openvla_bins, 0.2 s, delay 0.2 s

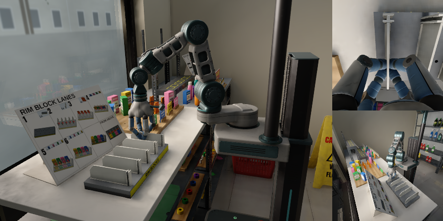R -102 108 1143, 4 96 29, -91 16 -39, 3, tips 0 -11 156, 12 0 156, 0 12 156, -11 0 156. Base. Camera 1395, -4 -95 -31

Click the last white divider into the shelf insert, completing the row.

128 128 128 128 128 128 24 128 123 128 132 128 128 128 132 128 124 128 128 128 128 128
